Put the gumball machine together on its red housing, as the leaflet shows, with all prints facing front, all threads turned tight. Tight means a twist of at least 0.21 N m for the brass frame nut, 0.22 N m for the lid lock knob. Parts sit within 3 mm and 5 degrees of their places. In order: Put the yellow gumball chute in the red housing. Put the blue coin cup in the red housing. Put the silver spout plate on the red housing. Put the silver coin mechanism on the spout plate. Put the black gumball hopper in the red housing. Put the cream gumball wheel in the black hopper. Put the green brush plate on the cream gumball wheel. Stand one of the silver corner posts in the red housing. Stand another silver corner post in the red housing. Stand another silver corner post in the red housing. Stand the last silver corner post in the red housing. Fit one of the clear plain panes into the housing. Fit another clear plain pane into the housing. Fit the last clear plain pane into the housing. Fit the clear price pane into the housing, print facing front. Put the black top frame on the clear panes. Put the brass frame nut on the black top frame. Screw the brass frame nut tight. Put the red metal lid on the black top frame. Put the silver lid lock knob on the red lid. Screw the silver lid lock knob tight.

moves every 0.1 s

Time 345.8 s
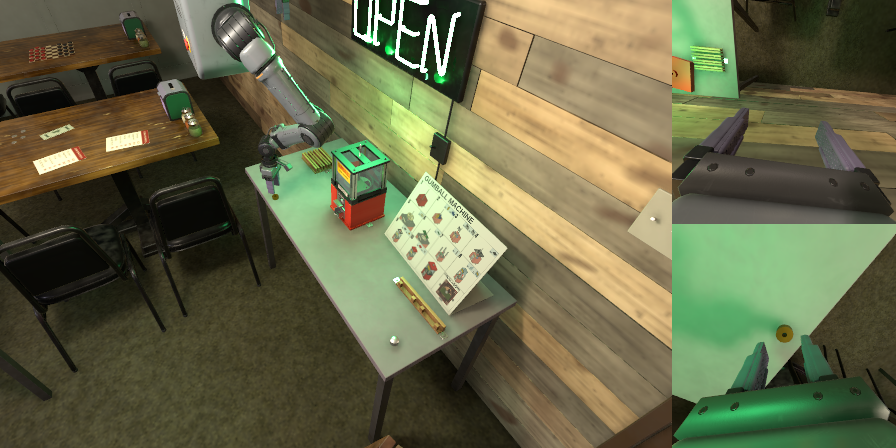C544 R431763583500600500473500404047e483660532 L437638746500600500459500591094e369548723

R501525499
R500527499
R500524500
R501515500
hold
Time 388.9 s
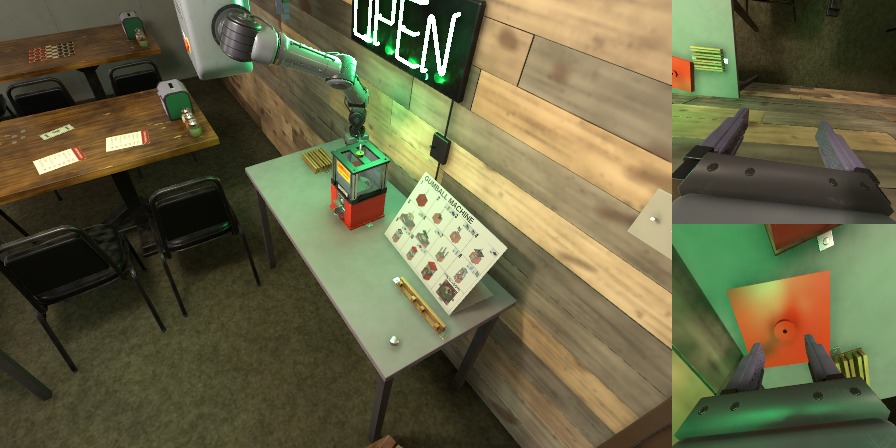C544 R521751619500600500405500468056e503629569 L437638746500600500459500591094e369548722

R499509499500501500500
R499520499500502500500
R498528500
R499531501
R500528500
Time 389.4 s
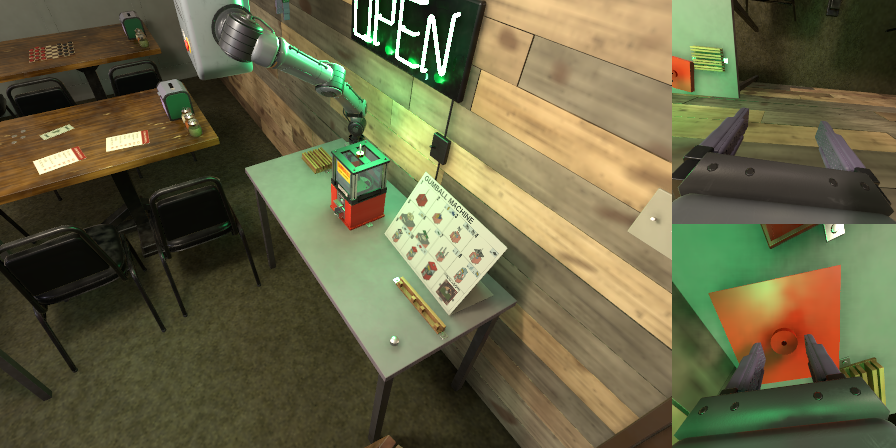C544 R521764619500600499405500469056e494638575 L437638746500600500459500591094e369548722

R500521500
R501511500
hold
hold
R500500500500500500460
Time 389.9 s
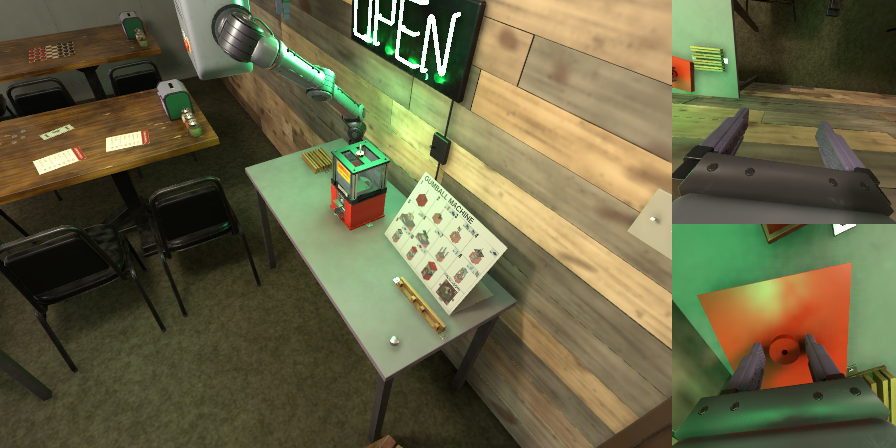C544 R521768619500600500405500469056e485644580 L437638746500600500459500591094e369548722

R499500501500500500460
R500500501500500500460
R500500500500500500460
R500500500500500500490
R500500500500500500490
R500500500500500500490
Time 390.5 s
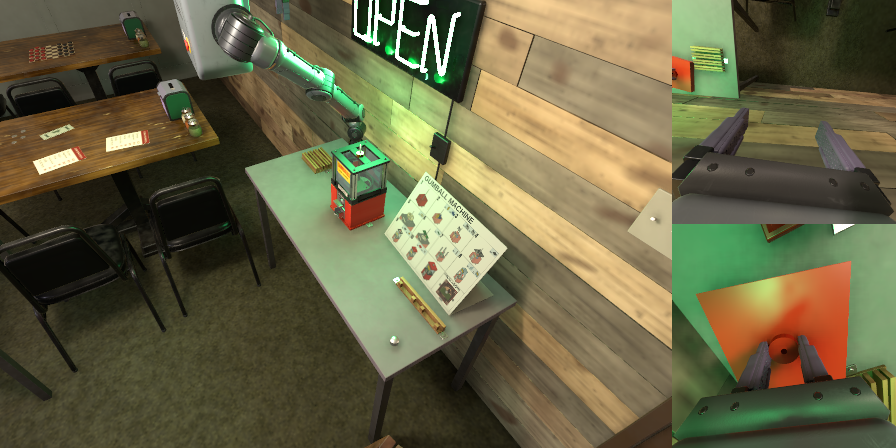C544 R521768619500600500405500469039e485645580 L437638746500600500459500591094e369548722

hold
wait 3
R500488499
R498474498
R498458497
R493448497e540469461
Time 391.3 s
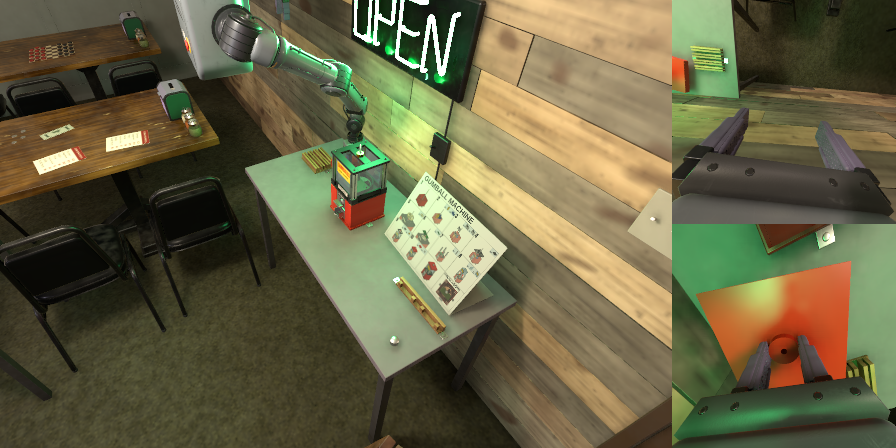C544 R519755618501600499405500469039e498635570 L437638746500600500459500591094e369549722

R489442497501499501500
R488439496501498501500
R487437494500497501500
R487437494499496500500
R488438492499495500500e515463482
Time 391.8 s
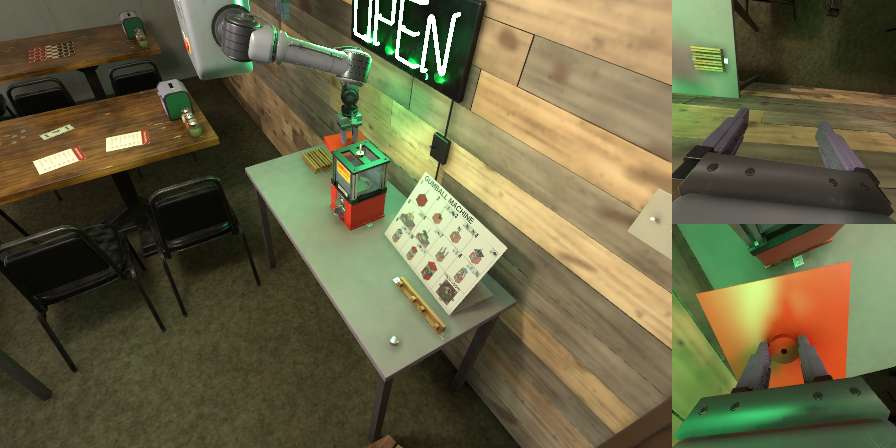C544 R512725615500600500406500465039e512618552 L437638746500600500459500591094e369549722

R490437491500493501500e513459485
R494438487500493501500e510460482
R496439483500495500500e508458478
R499443474500497500500e506453472
R504449464499497500500e502452464
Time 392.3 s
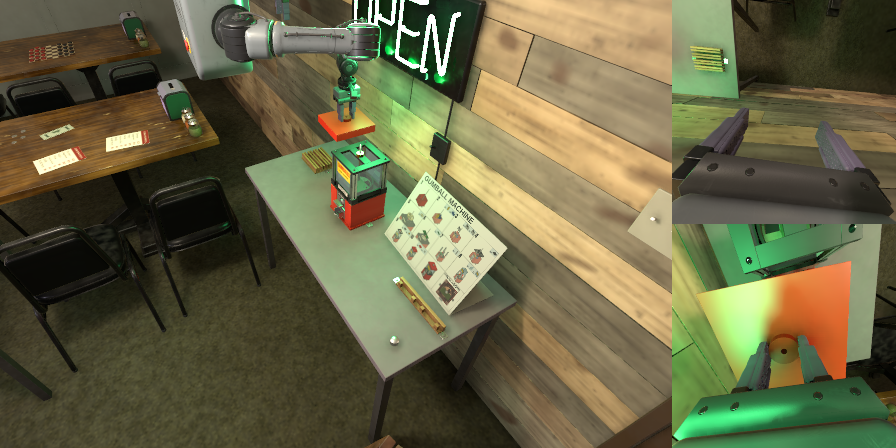C544 R509692606500600500410501456039e518595539 L436638746500600500459500591094e369549722

R509460454499497501500e497465453
R513472446499498501500e492475445
R516482441e487477443
R518489440500499500500e483486443
R517496444500498500500e481498447
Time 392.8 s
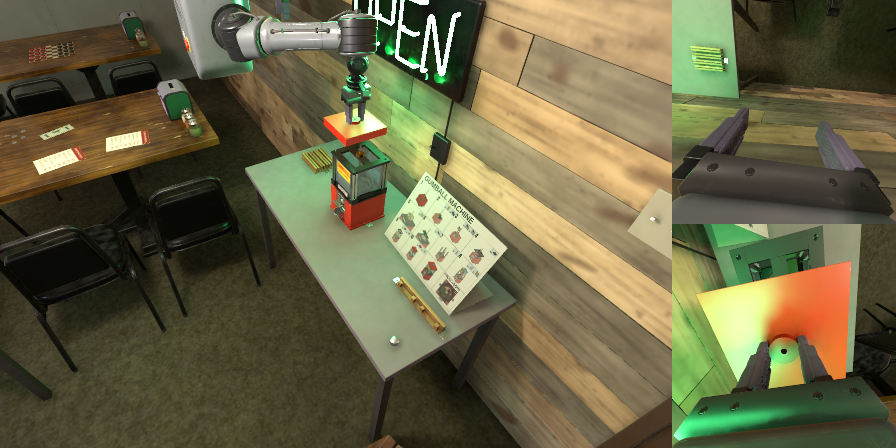C544 R517678574500600500412500452039e512581510 L437638746500600500459500591094e369548723

R516503449e480504453
R512509464e486507471
R507514481e494509487
R503519493e499512496
R500522498500499500500
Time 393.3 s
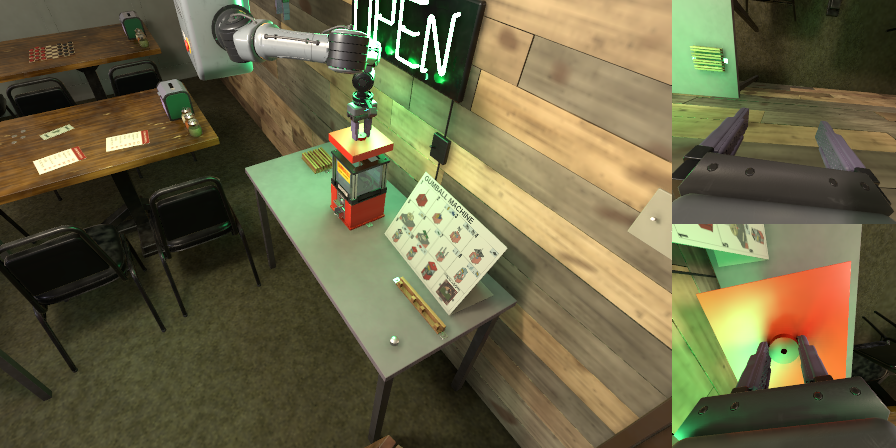C544 R521685560500600500413500451039e506585496 L437638746500600500459500591094e369549722

R500516499
hold
hold
hold
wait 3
R501500501
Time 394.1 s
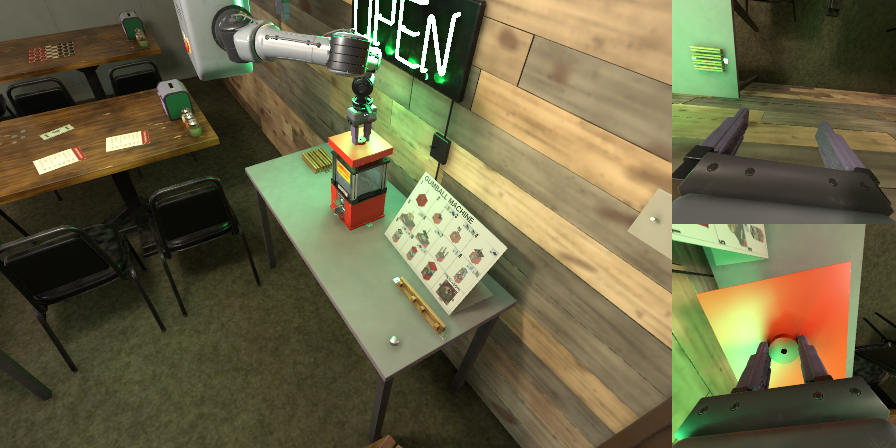C544 R521689560500600500413500450039e506587496 L437638746500600500459500591094e369549722

R501501501
R501503500499501500500
R501504500
R501504500500500500500
R500504500
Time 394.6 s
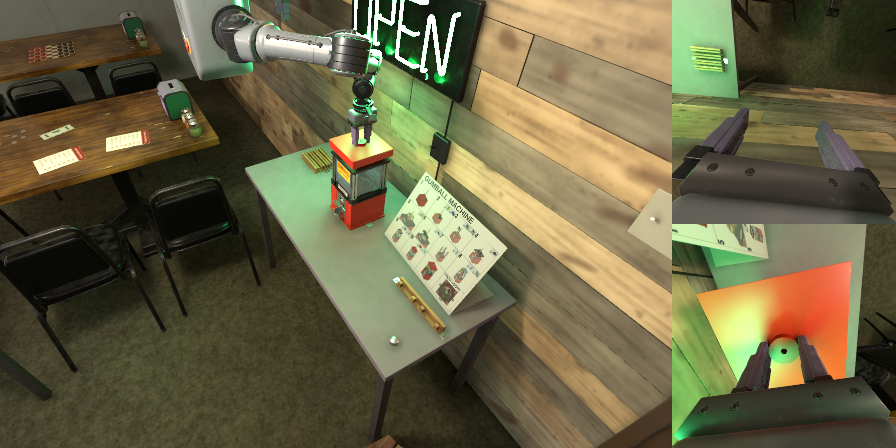C544 R522691560500600499413500451039e507588498 L437638746500600500459500591094e369549722

R500504499
R500504500
R500504501
R500504500
R500504500
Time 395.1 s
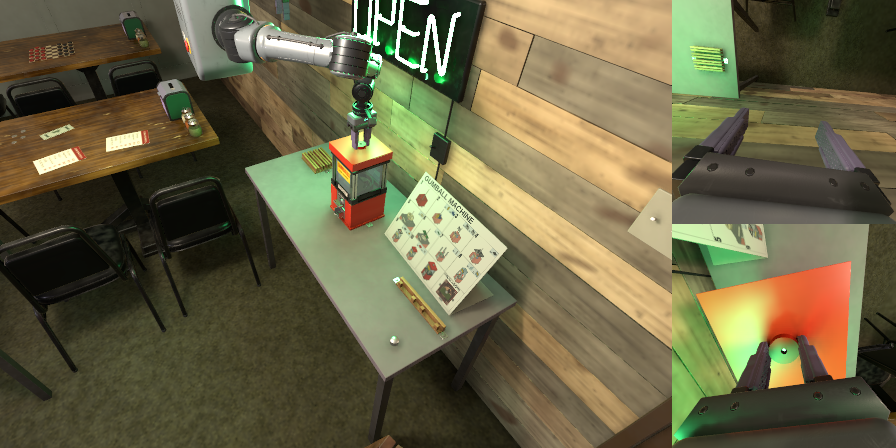C544 R521695560500600499413500451039e508590498 L437638746500600500459500591094e369549722

R501504500
R501504500
R500503500
R500503500
R500504500
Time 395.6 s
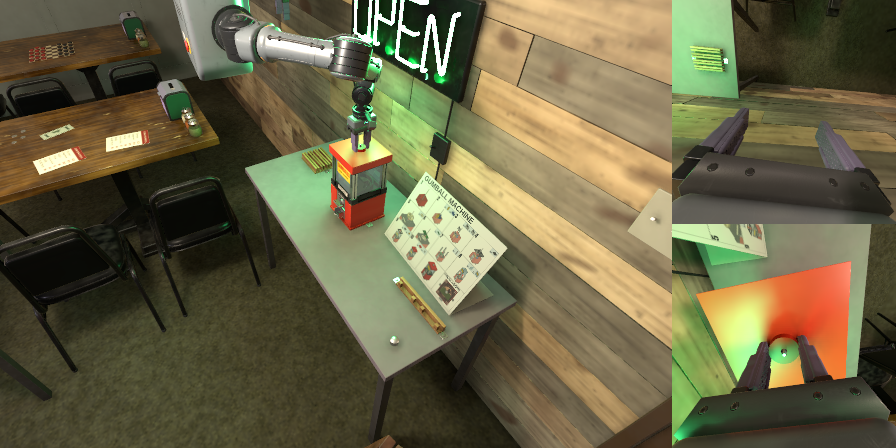C544 R521697560500600499413500451039e508591499 L437638746500600500459500591094e369549722

R500504500
R500499500
hold
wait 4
R500500500500500500510
hold
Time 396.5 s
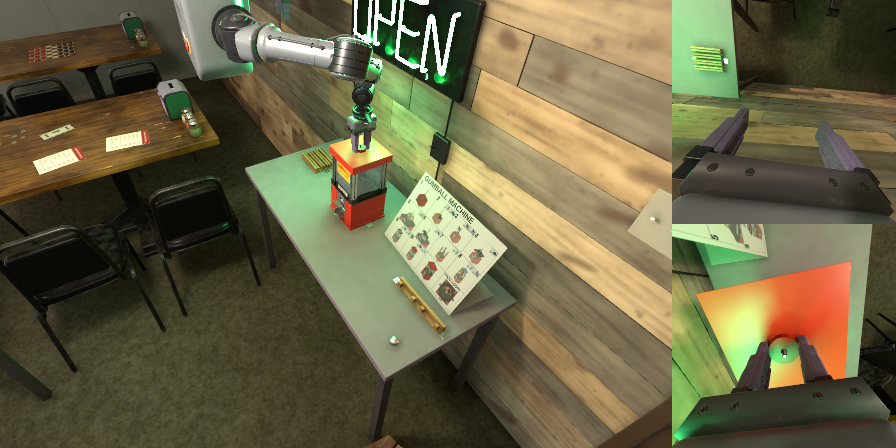C544 R521698560500600499413500451039e508591499 L437638746500600500459500591094e369549722

hold
hold
hold
hold
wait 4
R500489500
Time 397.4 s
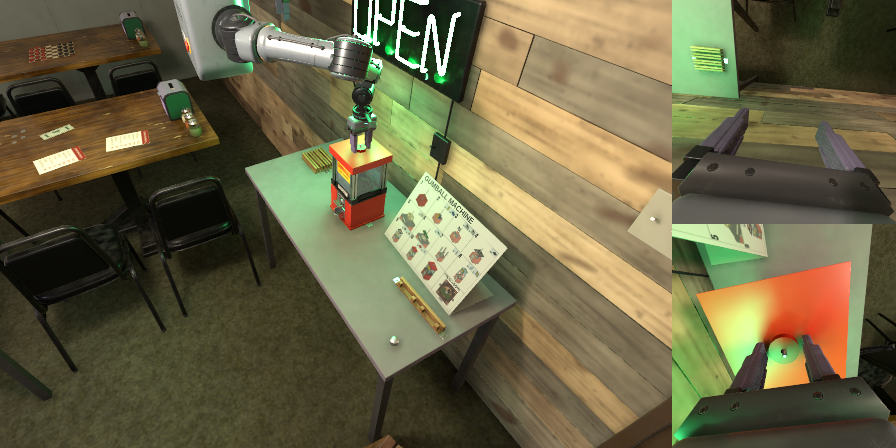C544 R521698560500600499413500451049e508591499 L437638746500600500459500591094e369549722

R500479499
R501480495
R502486489499500500500
R505491474498500499500
R509496459498500498500
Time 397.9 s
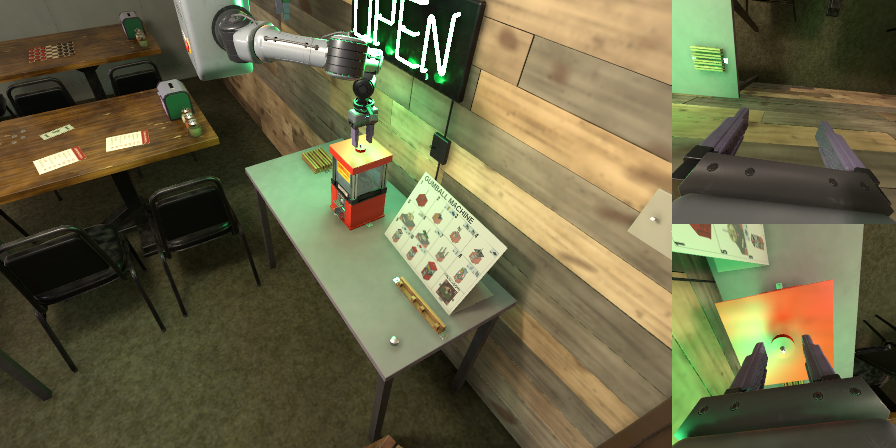C544 R522689557501600499413500451049e504588492 L437638746500600500459500591094e369549722

R510500447497500498500
R511501442496500498500e472502466
R511501441496500498500e470503467
R512501441496500498500e470506471
R511503440495500497500
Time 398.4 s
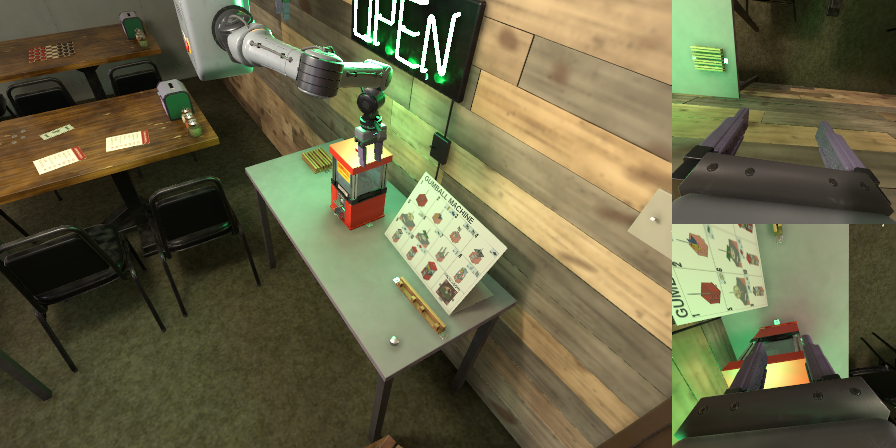C544 R528689526504600493413500451049e488591474 L437638746500600500459500591094e369549722

R511503440494500497500
R511503440493500496500
R511503441491500494497
R508504444486500492500
R507505448482500490500
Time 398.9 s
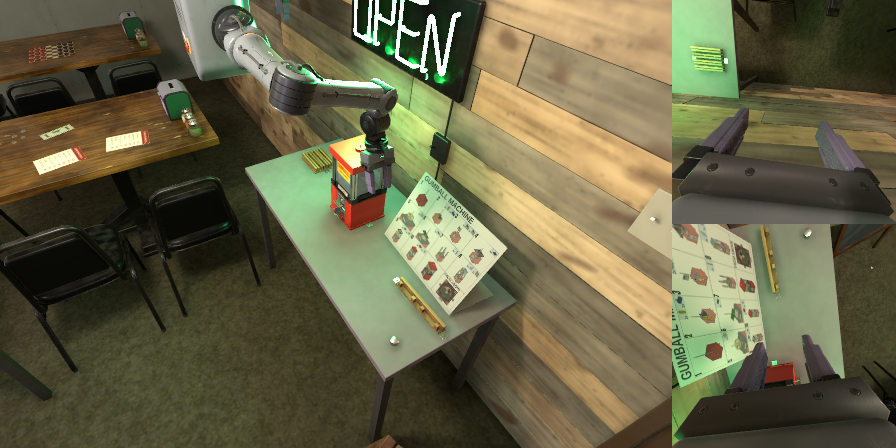C544 R534691490514596476413500451049e474595464 L437638746500600500459500591094e369549722

R507507447483500490500
R506508442486500491500
R506508440489500493500
R506508440492500495500
R506508441494500496500
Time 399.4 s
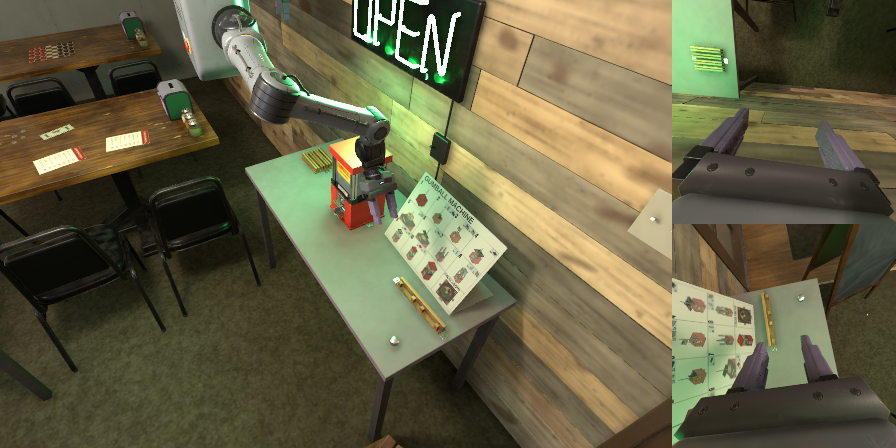C544 R537695458526585454413499451046e463597459 L437638746500600500459500591094e369549722

R505509441494500496500
R505509441495500496500
R505510441496500496500
R506510444496500497500
R507510449496499497500
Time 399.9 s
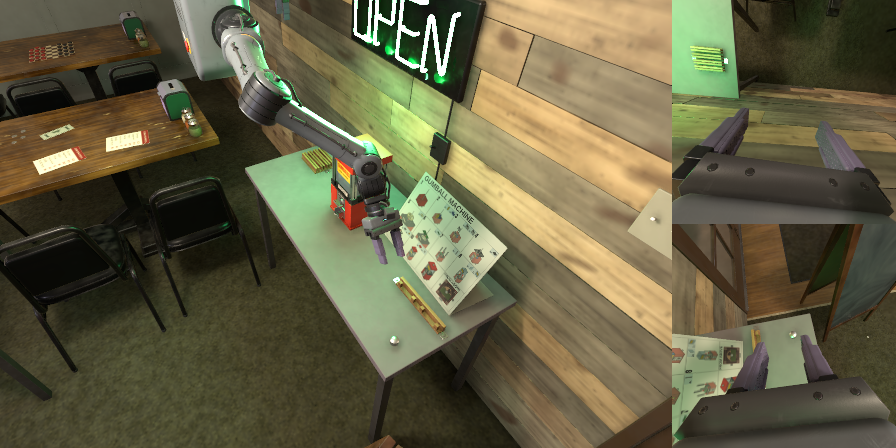C544 R538701425529579446412499452046e460597458 L437638746500600500459500591094e369549722

R507510463
R505509477e516499505
R504505490499500499500
hold
hold
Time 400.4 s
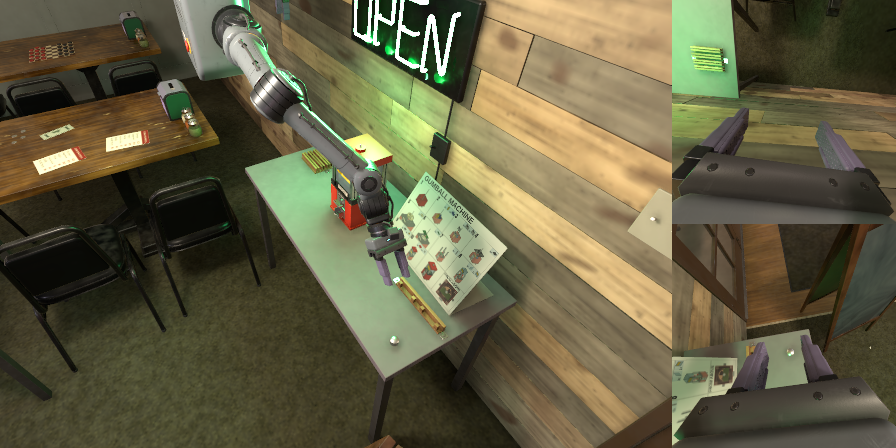C544 R540704413531576444413500451046e466597460 L437638746500600500459500591094e369549722

hold
hold
R501503500 L500502500
R500507500e501507500 L500507500e500507500
R500512500e498513499 L500512500e500513500
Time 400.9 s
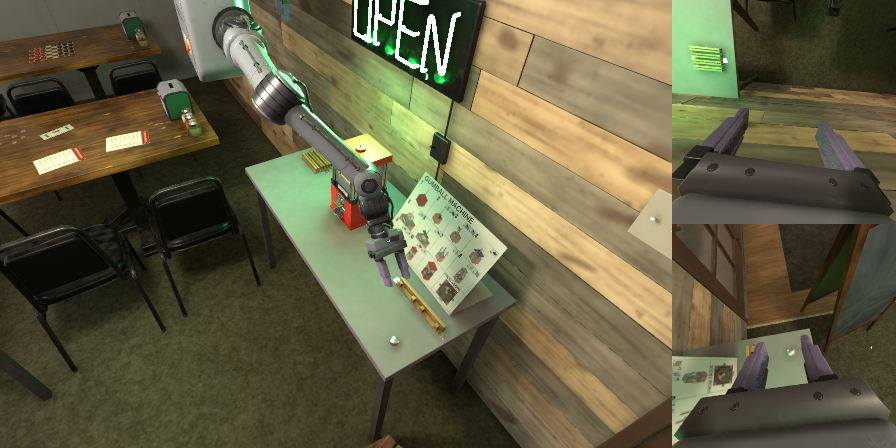C544 R540707413532576444413500451046e466598460 L437641746500600500459500591094e369550722

R499516500e498517499 L499516500e500517500
R500520500e501518501 L500520500e500519500
R501524500e504521502 L500525500e500522501
R500525500e504521502 L500525500e501522501
R500522500e501520500 L500521500e500521500
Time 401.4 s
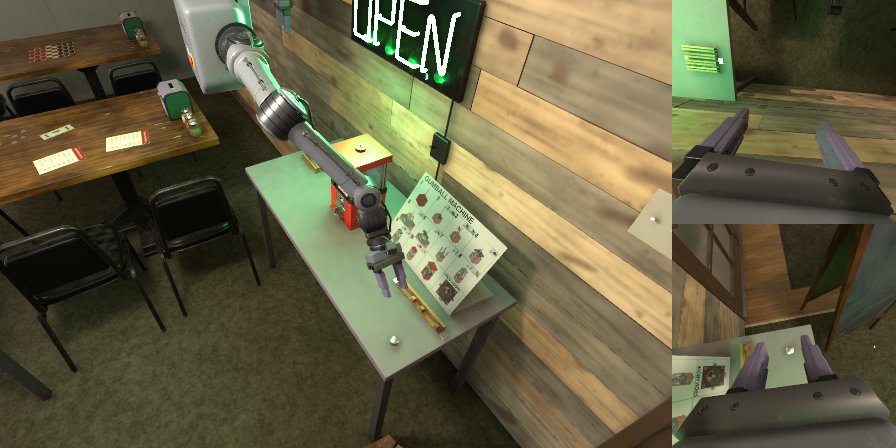C544 R540719413531576444413500451046e467609461 L437653746500600500459500591094e369561723

R500521500e499521500 L500520500e500521500
R500521500e500521500 L500521500e500521500
R500521501e500520500 L500521500e500521500
R500520501e498520499 L500519500e500520500
R500520500e499520500 L500520500e500520500
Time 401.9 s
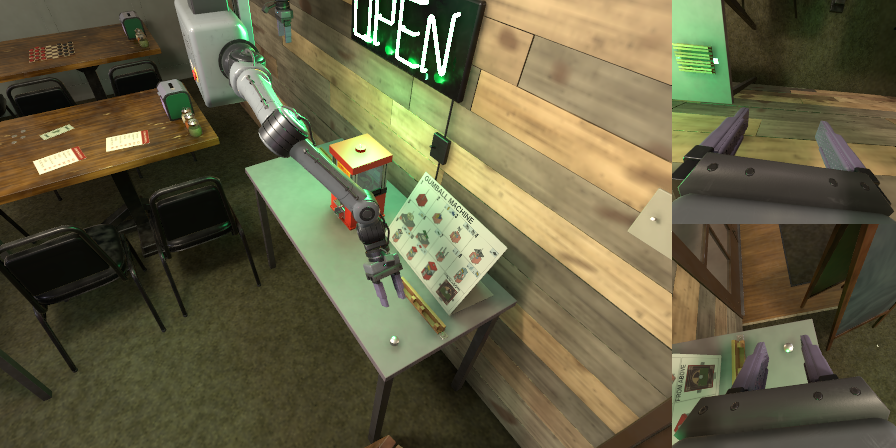C544 R540729413531576444413500451046e467620461 L437663746500600500459500591094e369573723

R500519500e500519500 L501519500e500520500
R500520500e500520500 L500520500e500520500
R500519500e499520500 L500519500e500519500
R500518500e499519500 L500519500e500519500
R500519500e500519500 L500519500e500519500
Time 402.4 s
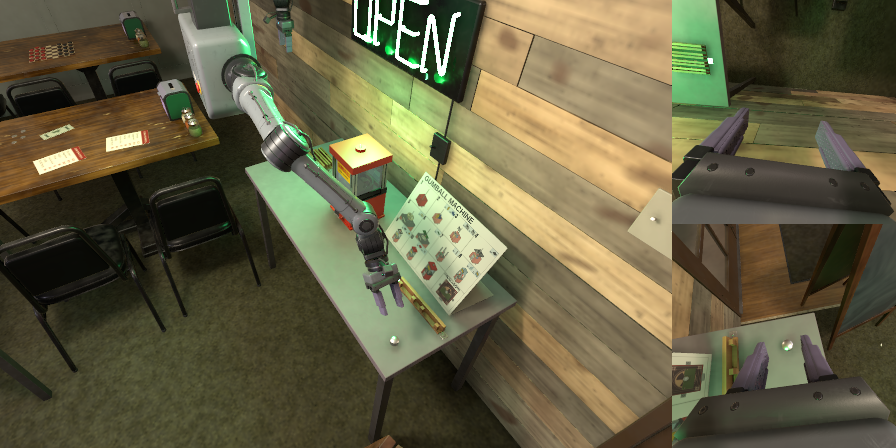C544 R540741413531576444413500451046e467631461 L437675746500600500459500591094e369584723

R500519500e500519500 L500519500e500519500
R501519500e500519500 L500519500e500519500
R500519500e500519500 L500519500e500519500
R500519500e499518500 L500518500e500519500
R500519500e500518500 L500518500e500519500
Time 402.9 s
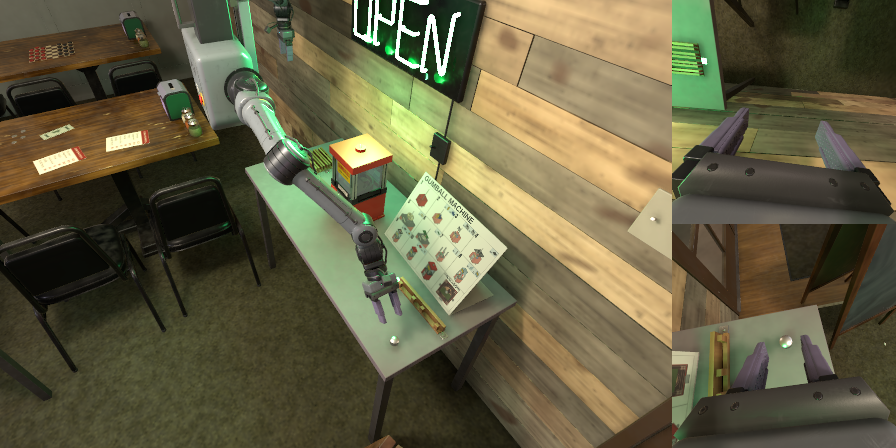C544 R540752413532576444413500451046e467642461 L437685746500600500459500591094e369594723

R500519500e499518500 L500519500e500519500
R500518500e499518499 L500519500e500519500
R500518500e499518499 L500519500e500519499
R499517500e497519498 L500517500e500519499
R500513500e494518497 L500513500e499516498
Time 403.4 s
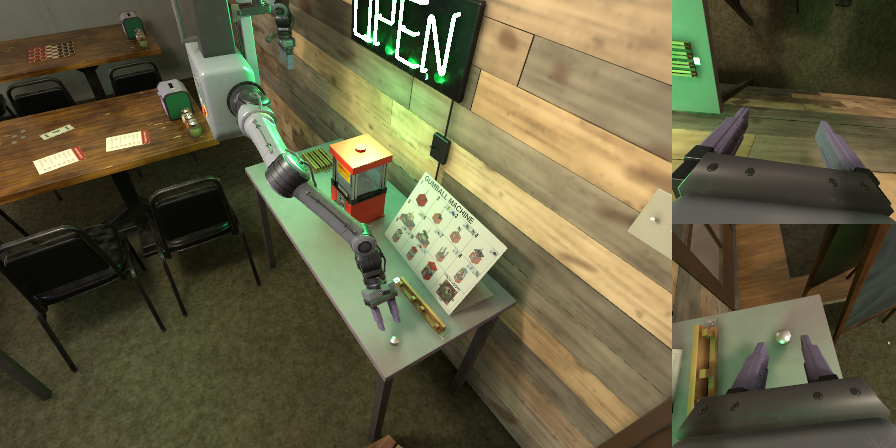C544 R540762413531576444413500451046e467652460 L437695746500600500459500591094e369605723

R500508500e496511498 L500507500e500510499
R500504499 L500503500
hold
hold
hold
hold
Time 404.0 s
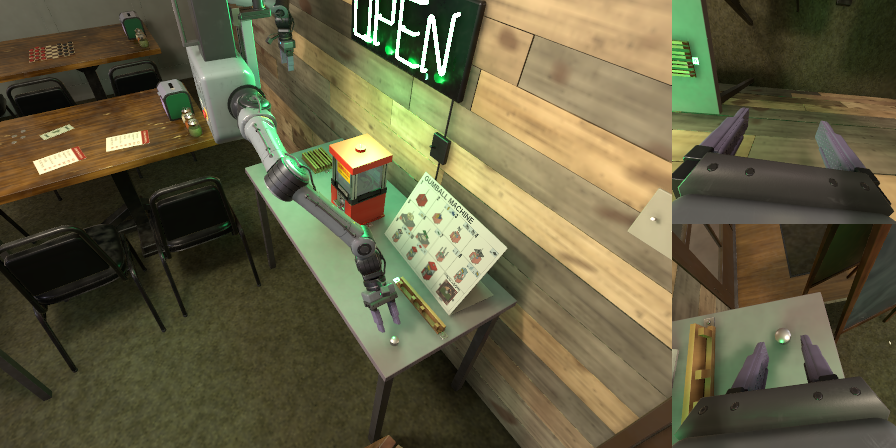C544 R540763413532576444413500451046e466655460 L437697746500600500459500591094e369607722

hold
R500500500
Re502496500
Re503495501
Re505496502 Le500501500
hold
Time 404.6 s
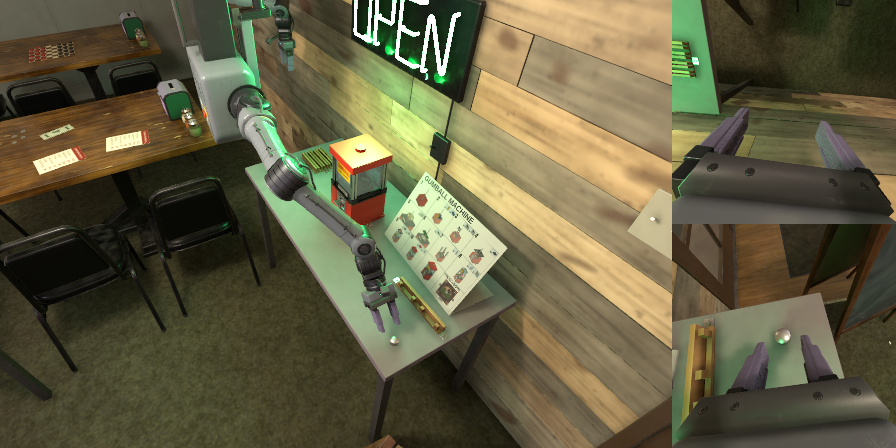C544 R541763413532576444413500451046e466655460 L437697746500600500459500591094e369608722

hold
Re503497501
hold
hold
Re503498501 Le500501499
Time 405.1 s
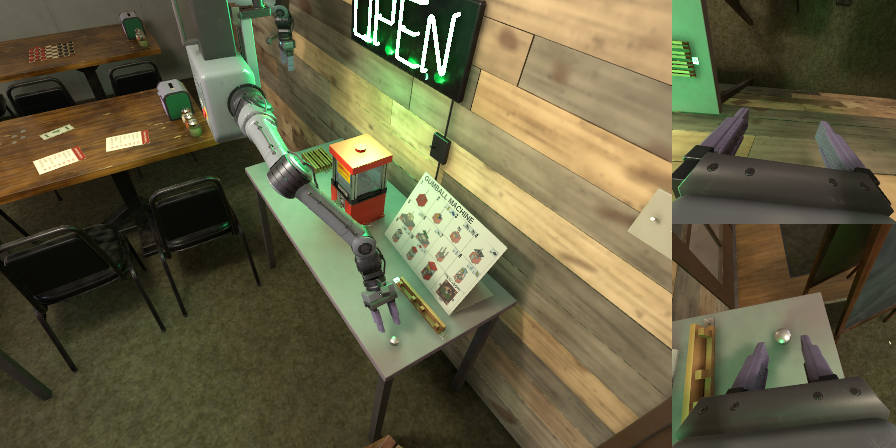C544 R541763413532576444413500451046e468654461 L437697746500600500459500591094e369607723

hold
hold
Re503497501 Le500500499
hold
hold
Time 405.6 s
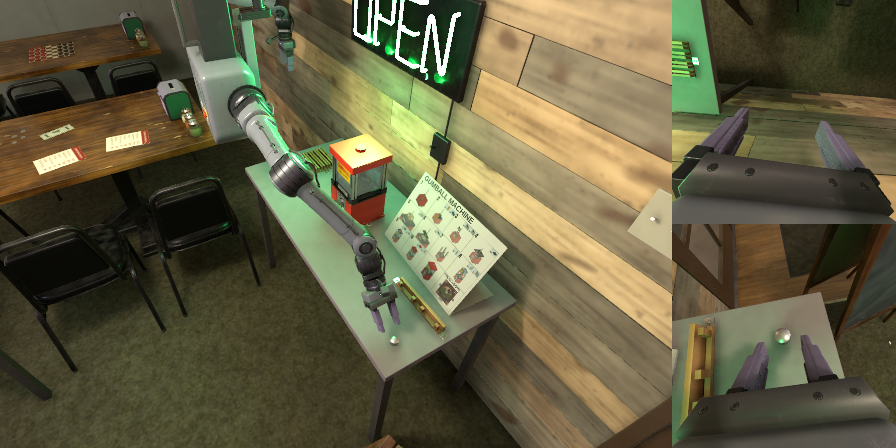C544 R540763413532576444413500451046e469653461 L437697746500600500459500591094e369607722

Re503497501 Le499500500
hold
hold
Re503497502 Le499500500
hold
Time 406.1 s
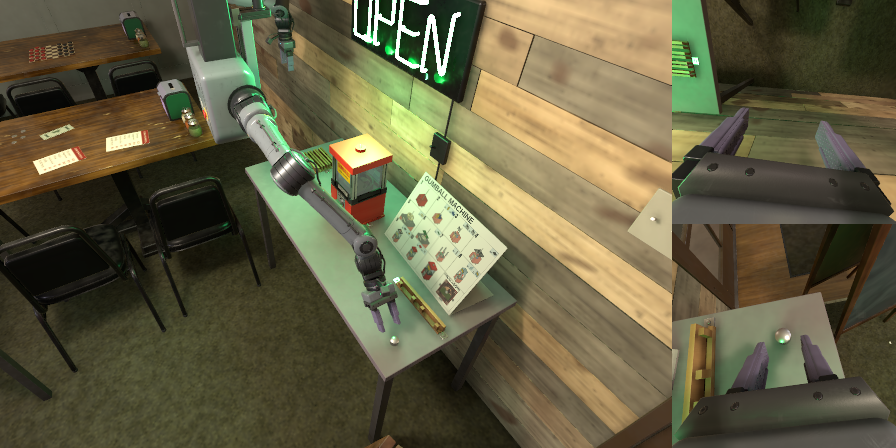C544 R541763413532576444413500451046e470652462 L437697746500600500459500591094e369607722

hold
hold
hold
hold
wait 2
R505510493501500500500
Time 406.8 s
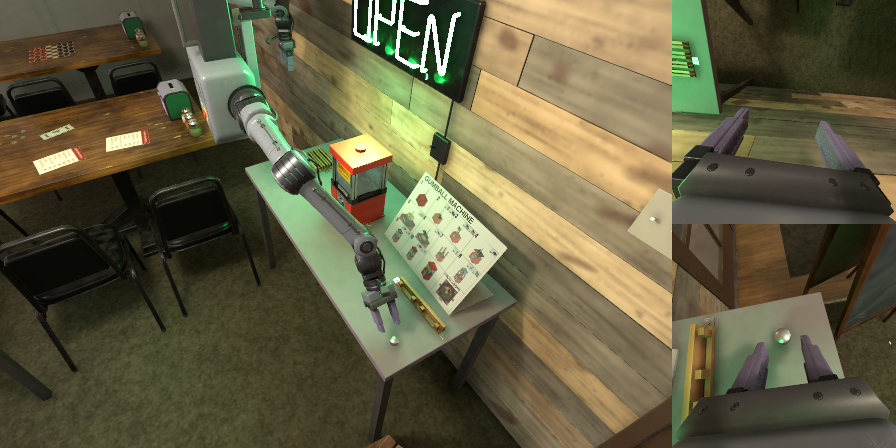C544 R540763413532576444413500451046e471651462 L437697746500600500459500591094e369607722

R511520485
R511524484
R509521485
R506513491
hold
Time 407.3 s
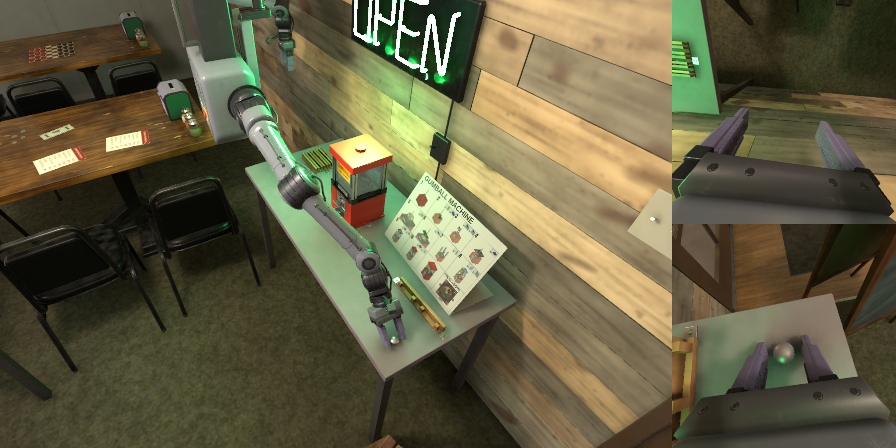C544 R545773406531577445413500451046e473667465 L437697746500600500459500591094e369607722

hold
R500500500500500500460
R499500500500500500460
R500500500500500500460
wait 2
R500500500500500500465
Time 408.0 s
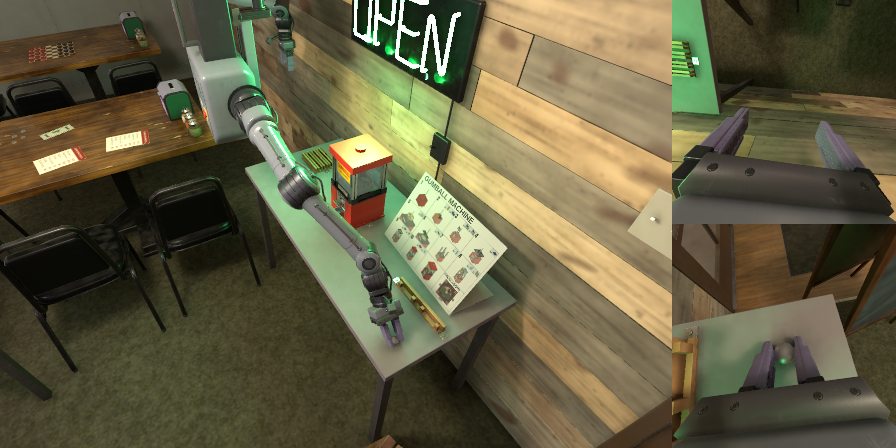C544 R545773406531577444413500451027e473667465 L437697746500600500459500591094e369607722

hold
hold
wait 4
R499492501
R498483503
R491481510
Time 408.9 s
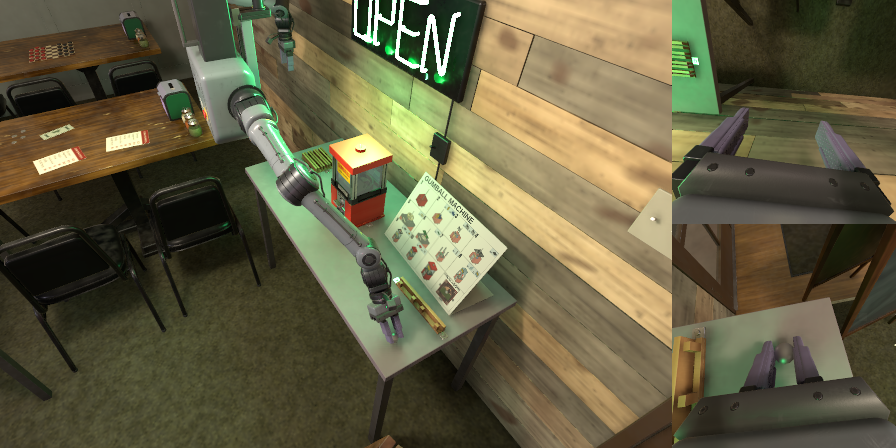C544 R545770407532577444413500451027e472663464 L437697746500600500459500591094e369607722

R482484522
R473486535
R466488543e498455501
R463490546
R462492548
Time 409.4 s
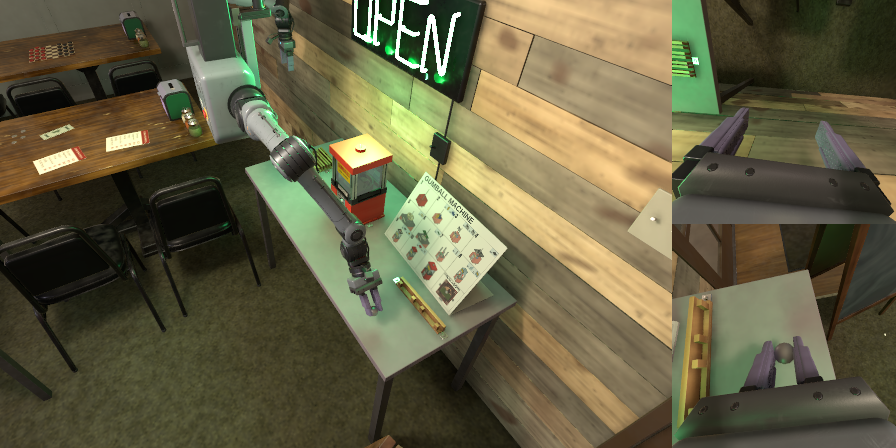C544 R528761428532577444413500451027e471641463 L437697746500600500459500591094e369607722

R462494548
R461498547
R461501547
R461503547
R462506545
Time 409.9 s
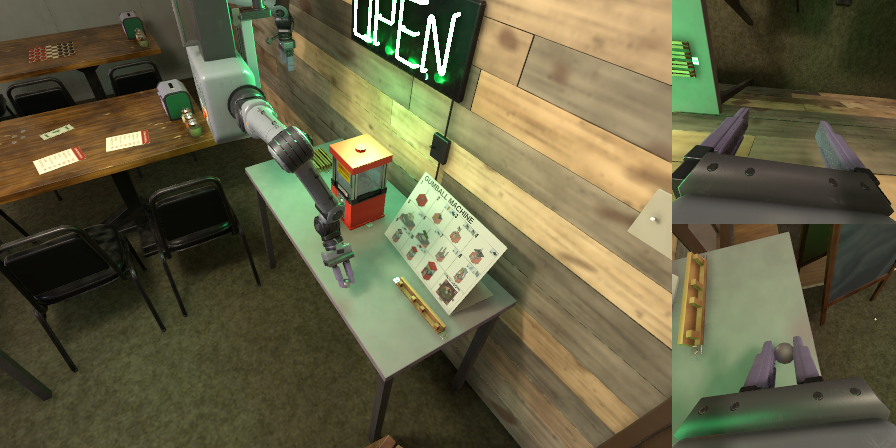C544 R506761455532577444413500451027e470634464 L437697746500600500459500591094e369607722

R465509541
R475512530
R485515518
R493518508
R498519502
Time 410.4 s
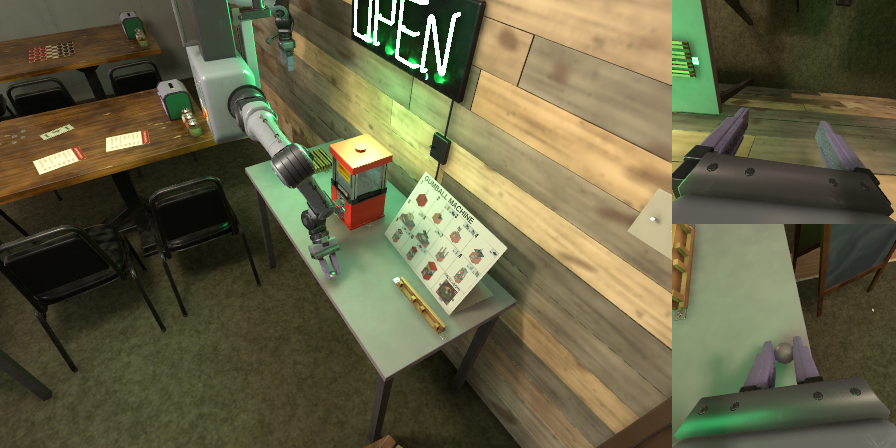C544 R496769467531577444413500451027e471646462 L437697746500600500459500591094e369607722

R500513500
R500504500
R500499499500499500500
hold
hold
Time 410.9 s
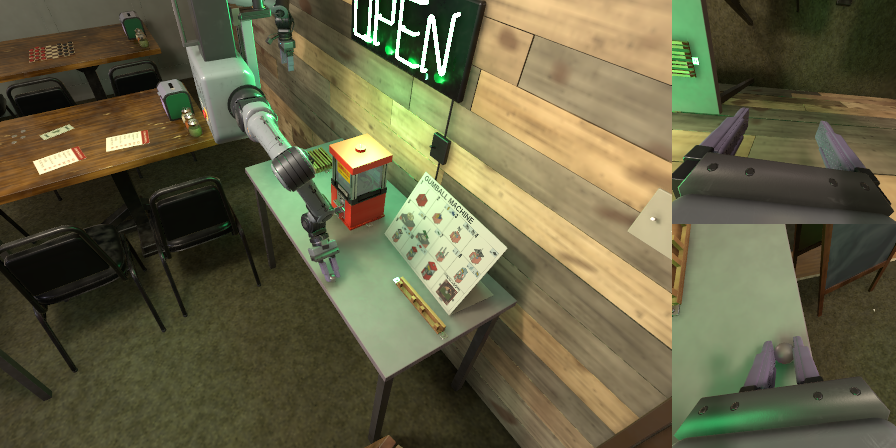C544 R496771466532577445413500450027e471648462 L437697746500600500459500591094e369607722

hold
hold
R501501500
R501503500
R501505500
R500505500
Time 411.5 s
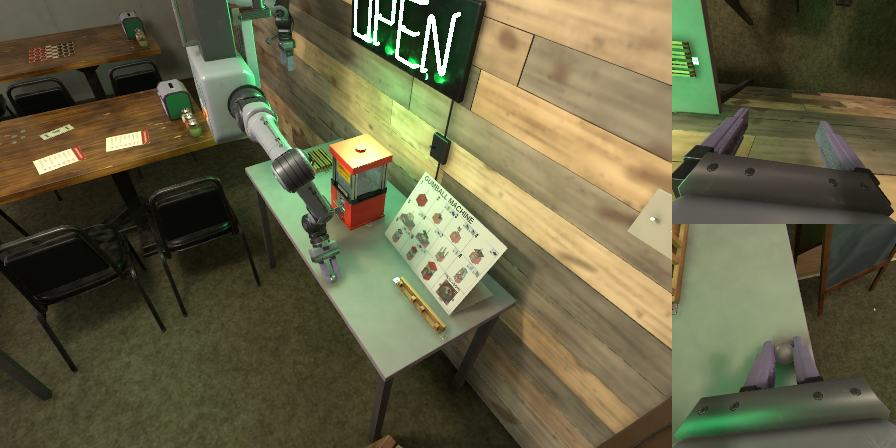C544 R497773466532577445413500450027e471650462 L437697746500600500459500591094e369607722

R500505500
R500505500
R500500500
hold
hold
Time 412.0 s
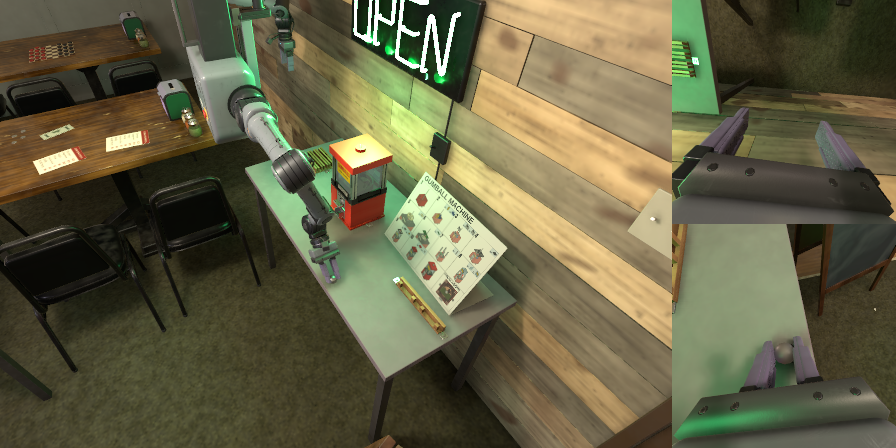C544 R497773466532577445413500450027e471650462 L437697746500600500459500591094e369607722

hold
hold
hold
R500500500500500500512
hold
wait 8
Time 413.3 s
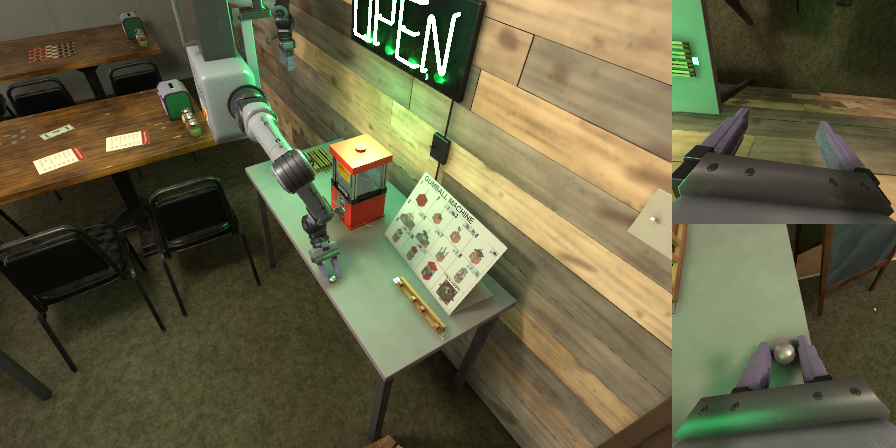C544 R497773466532577445413500450039e471650462 L437697746500600500459500591094e369607722

R496490507
R492481514501501501500
R492478514505506503500
R492478510510513505503
R494480505515519506500
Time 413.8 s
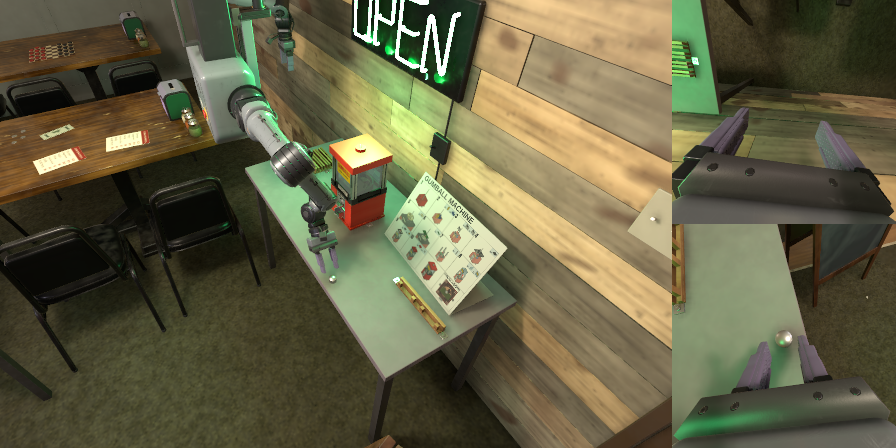C544 R493764472524582449409501459039e470643462 L437697746500600500459500591094e369607722

R496483501519523507506
R500486497521525506500
R504490494523526504500
R506498492524526501500
R508505491523525499500
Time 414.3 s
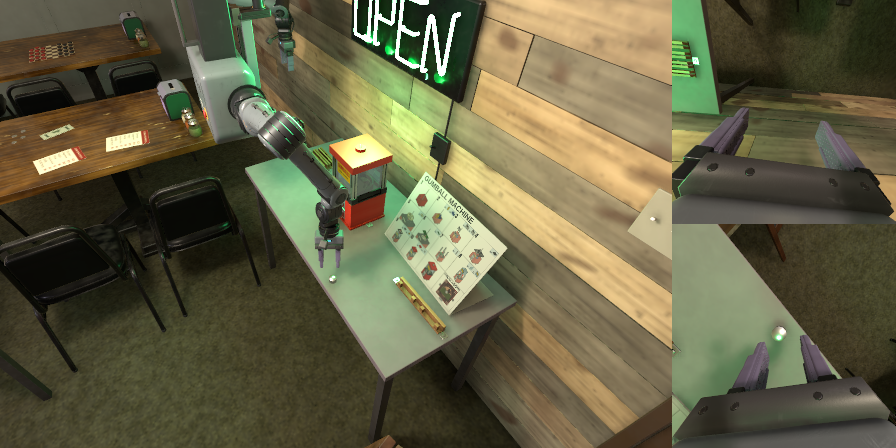C544 R493758470500598480400501505045e465624464 L437697746500600500459500591094e369607722

R507512493518520498500
R506514496512513498500
R503509499506506499500
hold
hold
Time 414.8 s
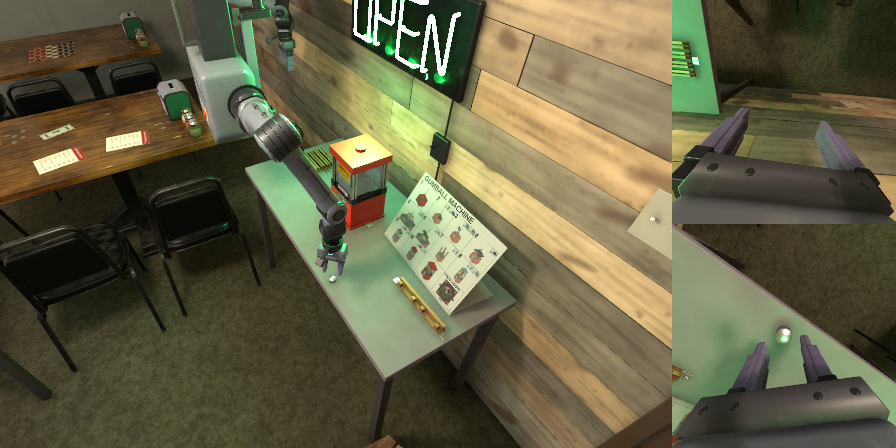C544 R496763468500600500403500526045e463626463 L437697746500600500459500591094e369607722

hold
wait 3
R500513500
R500525500
R499528500
R499525500
